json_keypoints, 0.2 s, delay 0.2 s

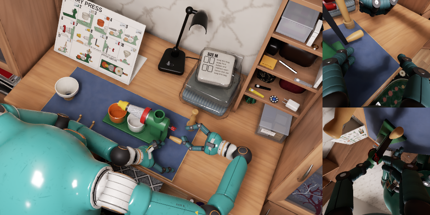R 465 -314 142, 6 97 -24, -77 -11 -63, 25, tips 0 -21 146, 12 21 146, -12 20 147. L 364 -275 67, 60 -54 -59, -66 -75 1, 101, tips 0 59 146, 12 -58 147, -12 -58 147. Base. Camera -270 -451 1442, 51 18 -84, 45 -89 8
{"right": {"points": [457.1, -430.0, 170.5, 481.7, -311.4, 155.9, 447.6, -316.1, 127.7], "thumb": [0.0, -20.9, 145.7], "index": [11.5, 21.0, 146.4], "middle": [-11.5, 20.5, 146.7]}, "left": {"points": [292.1, -209.9, 138.0, 323.9, -319.9, 67.9, 404.0, -229.7, 66.5], "thumb": [0.0, 59.4, 145.8], "index": [11.5, -58.4, 147.2], "middle": [-11.5, -58.3, 147.1]}, "base": [0.0, 0.0, 0.000]}

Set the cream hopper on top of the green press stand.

{"right": {"points": [441.2, -435.6, 229.7, 479.6, -329.9, 182.3, 464.2, -349.6, 146.3], "thumb": [0.0, -20.8, 145.8], "index": [11.5, 20.2, 146.3], "middle": [-11.5, 20.4, 146.8]}, "left": {"points": [296.6, -113.1, 195.0, 293.3, -223.8, 110.9, 390.8, -124.0, 93.3], "thumb": [0.0, 69.4, 145.6], "index": [11.5, -68.3, 146.8], "middle": [-11.5, -68.0, 146.7]}}
